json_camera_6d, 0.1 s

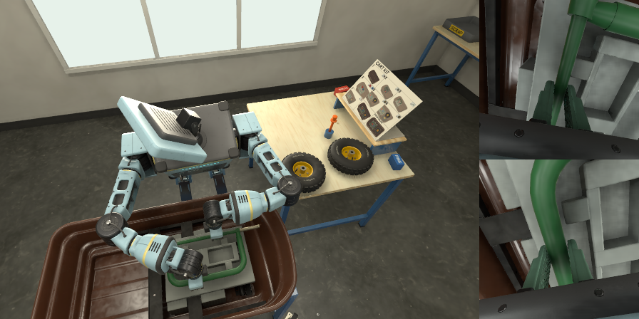R -163 473 1033, 0 63 78, -22 -76 61, 25. L -101 330 1144, -1 63 77, 22 76 -62, 15. Base. Camera 1227, 0 -64 -77
{"right": {"position": [-0.163, 0.473, 1.033], "rotation": [-0.977, 0.170, -0.133, -0.215, -0.761, 0.612], "gripper": 0.025}, "left": {"position": [-0.101, 0.330, 1.144], "rotation": [0.976, -0.166, 0.143, 0.219, 0.755, -0.618], "gripper": 0.015}, "base": [0.000, 0.000, 0.000]}

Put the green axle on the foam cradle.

{"right": {"position": [-0.162, 0.480, 1.042], "rotation": [-0.976, 0.171, -0.134, -0.217, -0.760, 0.612], "gripper": 0.000}, "left": {"position": [-0.100, 0.337, 1.154], "rotation": [0.974, -0.171, 0.146, 0.225, 0.753, -0.618], "gripper": 0.000}, "base": [0.000, 0.000, 0.000]}
